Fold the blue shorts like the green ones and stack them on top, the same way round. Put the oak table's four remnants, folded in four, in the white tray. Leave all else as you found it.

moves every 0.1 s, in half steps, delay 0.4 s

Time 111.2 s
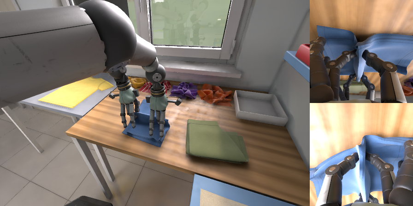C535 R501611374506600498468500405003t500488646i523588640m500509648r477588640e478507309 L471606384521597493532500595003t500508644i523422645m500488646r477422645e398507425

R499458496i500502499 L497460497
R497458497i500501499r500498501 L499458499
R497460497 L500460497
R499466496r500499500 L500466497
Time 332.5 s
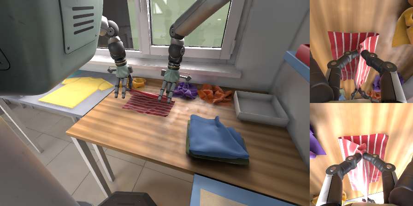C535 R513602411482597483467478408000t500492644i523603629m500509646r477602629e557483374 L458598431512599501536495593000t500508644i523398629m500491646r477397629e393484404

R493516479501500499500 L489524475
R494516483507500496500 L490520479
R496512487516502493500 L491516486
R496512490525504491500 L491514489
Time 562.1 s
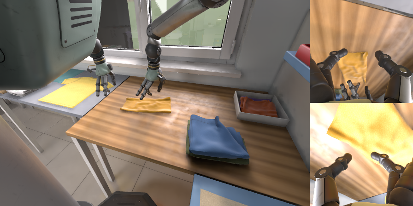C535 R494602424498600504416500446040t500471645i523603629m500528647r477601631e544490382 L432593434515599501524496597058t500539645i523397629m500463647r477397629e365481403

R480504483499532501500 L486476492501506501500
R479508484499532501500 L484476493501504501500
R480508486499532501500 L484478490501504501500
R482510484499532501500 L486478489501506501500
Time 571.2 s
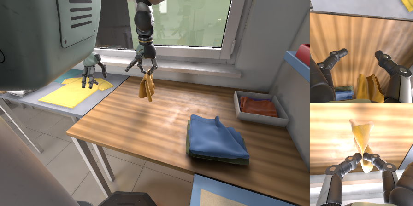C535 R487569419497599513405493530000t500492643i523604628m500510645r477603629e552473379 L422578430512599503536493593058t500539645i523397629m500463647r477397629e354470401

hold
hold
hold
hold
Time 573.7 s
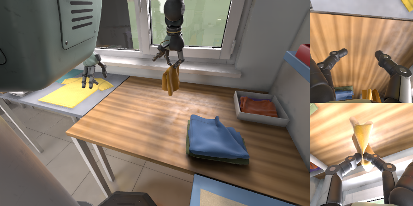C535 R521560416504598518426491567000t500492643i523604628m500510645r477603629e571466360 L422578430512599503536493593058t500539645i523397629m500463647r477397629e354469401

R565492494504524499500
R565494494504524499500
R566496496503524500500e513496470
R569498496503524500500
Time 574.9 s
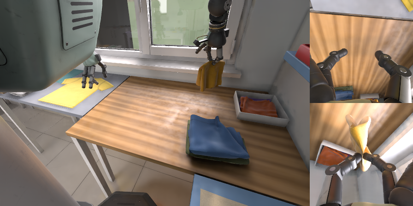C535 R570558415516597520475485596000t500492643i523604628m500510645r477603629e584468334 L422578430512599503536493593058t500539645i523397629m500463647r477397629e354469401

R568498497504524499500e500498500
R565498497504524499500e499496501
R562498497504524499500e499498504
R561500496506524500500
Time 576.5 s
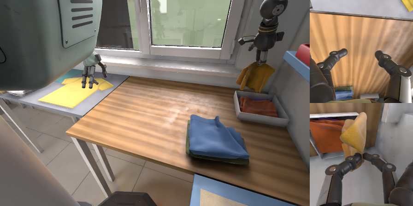C535 R621562412526595519528474592000t500492643i523604628m500510645r477603629e585470330 L422578430512599503536493593058t500539645i523397629m500463647r477397629e354469401

R513506496503504500500
R506500497503502500500
hold
hold
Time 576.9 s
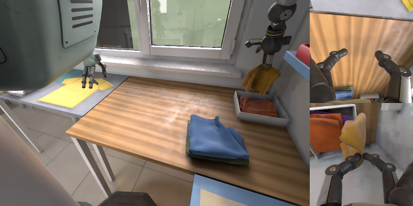C535 R628565411526594520533472590000t500492643i523604628m500510645r477603629e585472330 L422578430512599503536493593058t500539645i523397629m500463647r477397629e354469401

hold
R497498497
hold
R494498497
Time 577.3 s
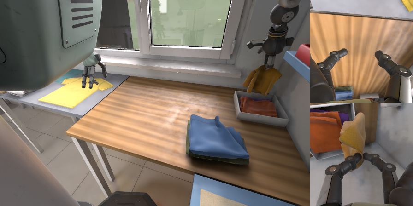C535 R630566411527594521535470589000t500492643i523604628m500510645r477603629e585472330 L422578430512599503536493593058t500539645i523397629m500463647r477397629e354469401

hold
hold
R497496497
hold
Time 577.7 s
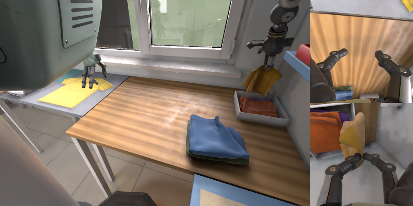C535 R630566411527594521535470589000t500492643i523604628m500510645r477603629e585472330 L422578430512599503536493593058t500539645i523397629m500463647r477397629e354469401

hold
hold
hold
hold
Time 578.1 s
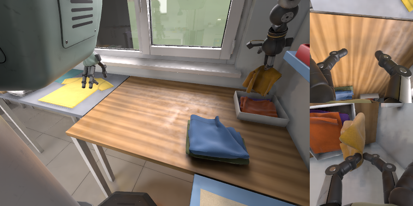C535 R629566411527594521535470589000t500492643i523604628m500510645r477603629e585472330 L422578430512599503536493593058t500539645i523397629m500463647r477397629e354469401

hold
hold
hold
hold
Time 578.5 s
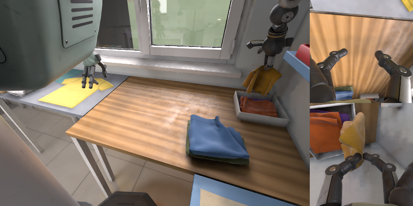C535 R629566411527594521535470589000t500492643i523604628m500510645r477603629e585472330 L422578430512599503536493593058t500539645i523397629m500463647r477397629e354469401

R497498497497498500500
R497500497493496499500
R497504497489494500500
R499506499486490500500
R499506499484490499500
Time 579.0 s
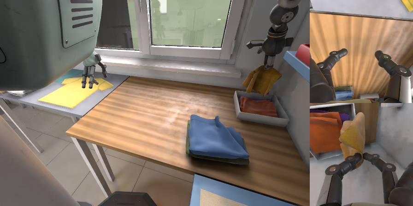C535 R629566411527594521534470589000t500492643i523604628m500510645r477603629e585472330 L422578430512599503536493593058t500539645i523397629m500463647r477397629e354469401

R497506497483490497500
R496506496482490499500
R497506497484490499500
R497506497487492499500
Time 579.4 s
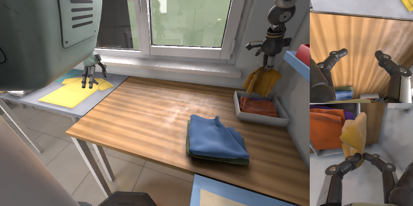C535 R630568411526596514529479593000t500492644i523604628m500510645r477603629e583473335 L422578430512599503536493593058t500539645i523397629m500463647r477397629e354469401

R497502497492494500500
hold
R497496497499500499500
hold
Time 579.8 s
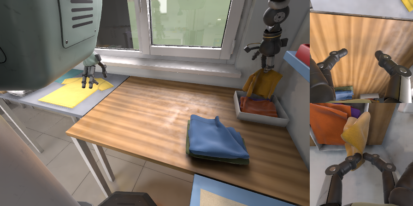C535 R629570410526597504522490597000t500492644i523604628m500510645r477603629e580473344 L422578430512599503536493593058t500539645i523397629m500463647r477397629e354469401

hold
hold
hold
hold
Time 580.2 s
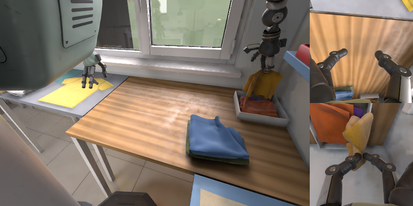C535 R629570410526597502520493598000t500492644i523604628m500510645r477603629e578474347 L422578430512599503536493593058t500539645i523397629m500463647r477397629e354469401

hold
hold
hold
hold
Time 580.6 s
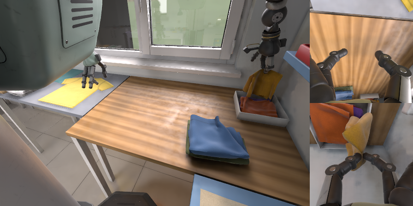C535 R629570410526597502520493598000t500492644i523604628m500510645r477603629e578474348 L422578430512599503536493593058t500539645i523397629m500463647r477397629e354469401

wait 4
R499498501506502500500
R500500506510504499500
R501502507513504499500
R501504507517506497500
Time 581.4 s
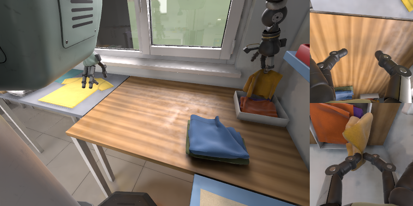C535 R629570410526597502520493598000t500492644i523604628m500510645r477603629e578474347 L422578430512599503536493593058t500539645i523397629m500463647r477397629e354469401

R500508506518508499500
R499510501517508497500
R496512499516506499500
R496516496513506499500
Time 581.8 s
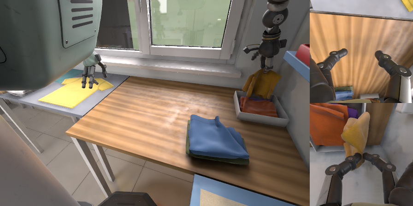C535 R630571412527596508523485596000t500492644i523604628m500510645r477603629e580474345 L422578430512599503536493593058t500539645i523397629m500463647r477397629e354469401

R496518496510506499500
R494520497510504499500
R493518490508504500500
R491516483504504501500
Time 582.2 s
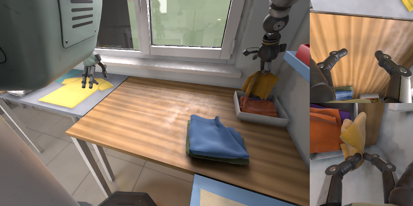C535 R630574413529594518528474592000t500492644i523604628m500510645r477603629e582475337 L422578430512599503536493593058t500539645i523397629m500463647r477397629e354469401

R490514479503504500500
R489514475503504500500
R489514475503504500500
R487514476500504500500
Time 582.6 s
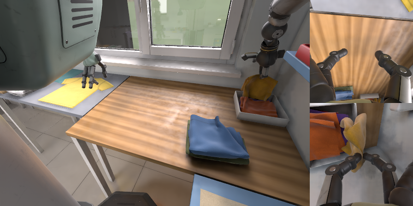C535 R629579412530593523531468590000t500492644i523604628m500510645r477603629e584477333 L422578430512599503536493593058t500539645i523397629m500463647r477397629e354469401

R487514476
R489514477497500500500
R490514479496500501500
R489512477496500501500
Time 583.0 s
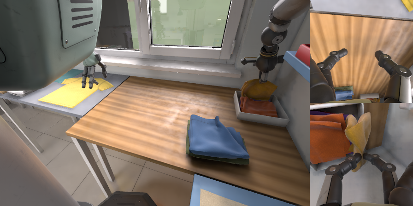C535 R628582407531592523534467588000t500492644i523604628m500510645r477603629e585477329 L422578430512599503536493593058t500539645i523397629m500463647r477397629e354469401

R489512477496500501500
R490510476496500501500
R491506480496500501500
R493504487
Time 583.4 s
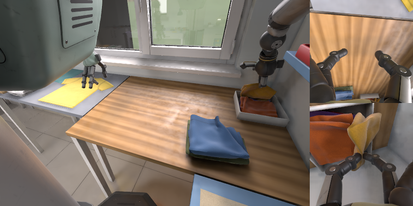C535 R625586403530593521535469589000t500492644i523604628m500510645r477603629e585478327 L422578430512599503536493593058t500539645i523397629m500463647r477397629e354469401

R494502494
hold
hold
hold
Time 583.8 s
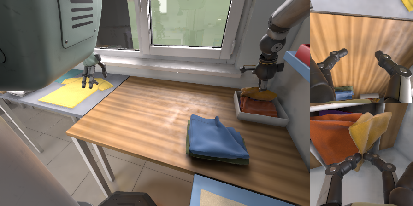C535 R624588398529594518535472589000t500492644i523604628m500510645r477603629e585478325 L422578430512599503536493593058t500539645i523397629m500463647r477397629e354469401

hold
hold
R499496499
hold
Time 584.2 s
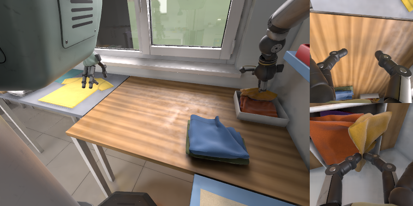C535 R624589398529594518535472590000t500492644i523604628m500510645r477603629e585478325 L422578430512599503536493593058t500539645i523397629m500463647r477397629e354469401

hold
R494498494497500500500
R493502490496500501500
R493506484496500501500
R491510480494500503500e499498513
R490510479494500503500
R490508482494500503500
R490512476492500503500
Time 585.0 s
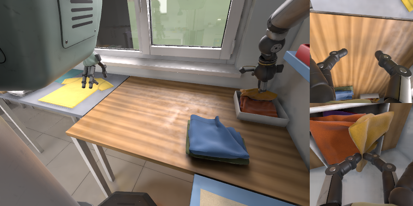C535 R623589397529595516535474590000t500492644i523604628m500510645r477603629e585478326 L422578430512599503536493593058t500539645i523397629m500463647r477397629e354469401

R490512479493500501500
R490512479493502501500
R490512479492500503500
R490510482492500503500
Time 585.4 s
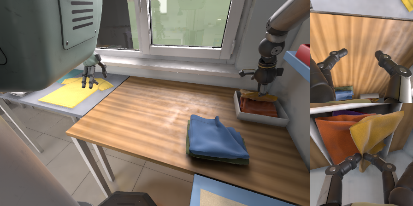C535 R621592393526596511536480591000t500492644i523604628m500510645r477603629e585478326 L422578430512599503536493593058t500539645i523397629m500463647r477397629e354469401

R490512482490500501500
R489514483490500501500
R490514484490500504500
R493510487492500503500
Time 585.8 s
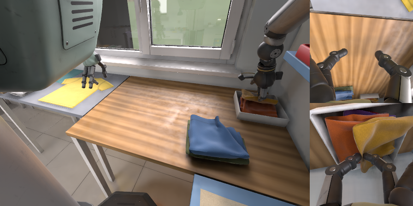C535 R620596388525597505536486592000t500492644i523604628m500510645r477603629e585479327 L422578430512599503536493593058t500539645i523397629m500463647r477397629e354469401

R494508492493500501500
R496502493
hold
hold
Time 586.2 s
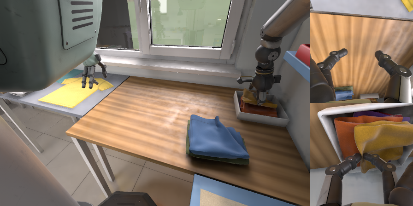C535 R618599385523597498536493593000t500492644i523604628m500509645r477603629e584480331 L422578430512599503536493593058t500539645i523397629m500463647r477397629e354469401

hold
hold
R497500497
R496504493
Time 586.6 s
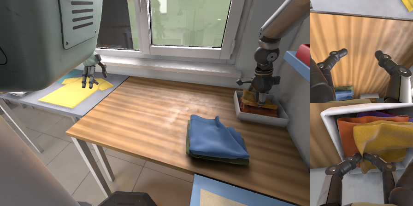C535 R617600384522597496536496593000t500492644i523604628m500509645r477603629e583481332 L422578430512599503536493593058t500539645i523397629m500463647r477397629e354469401

R496504490
R496502490
R496504490499500501500
R497504492
hold
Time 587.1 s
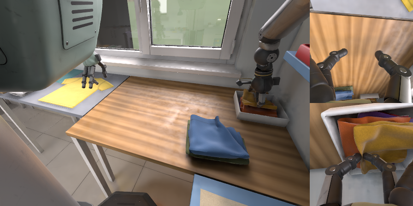C535 R617601384522597496536496593000t500492644i523604628m500509645r477603629e583481332 L422578430512599503536493593058t500539645i523397629m500463647r477397629e354469401

hold
hold
Rt500492501m500508501
hold
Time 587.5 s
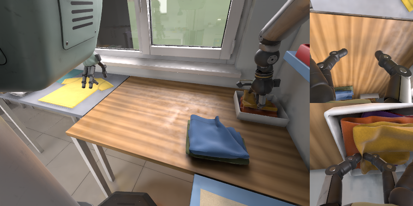C535 R617602382521598495536497593000t500492644i523604628m500509645r477603629e583482332 L422578430512599503536493593058t500539645i523397629m500463647r477397629e354469401

hold
Rt500496501
hold
Rm500501500
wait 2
